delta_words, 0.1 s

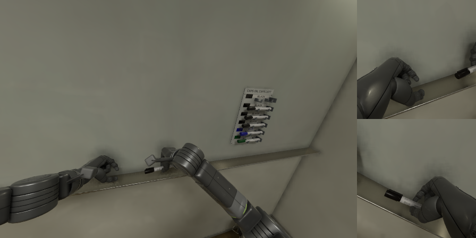R -38 378 410, -22 95 21, -27 -27 93, 3, tips 15 34 124, 16 59 125, 7 45 62, -10 42 57, -22 41 51. L -216 376 359, 42 80 43, 26 34 -90, 12, tips 15 -28 124, 15 -66 125, 7 -44 74, -10 -40 66, -21 -39 60. Base. Head -17 6. Camera 1232, 3 35 94, 100 -8 0

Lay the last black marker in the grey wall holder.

R right 45 up 10 away 9 tipaway 4 tipleft 2 close 3t501510497i502491497m500500500r499501499l500501499 L right 1 open 1t500500500i500500500r500500501l500500500 B500500500
